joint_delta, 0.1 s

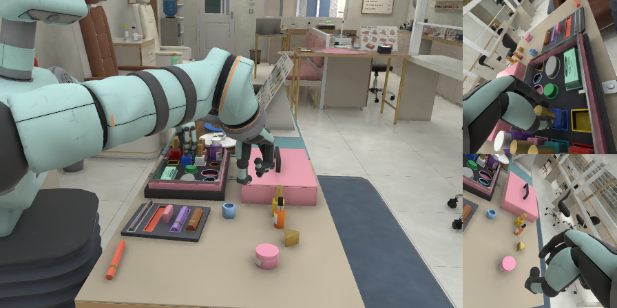R joints 95 101 -69 114 130 -66 12, 499 -298 192, 0 0 -100, 76 65 0, 11, tips 14 23 90, 15 56 92, 5 37 62. L joints 36 68 -10 124 118 -90 8, 440 225 67, 0 0 -100, -38 92 0, 14, tips 12 -23 105, 18 -49 106, 4 -51 106. Torso joints 160. Base. Camera 331 -881 466, 20 91 -35, 98 -21 2

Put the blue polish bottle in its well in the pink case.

R500500500500500500500499t500499500i500500500m500500500 L502502501500503500501504t500501500i500497500m500497500 B500500500
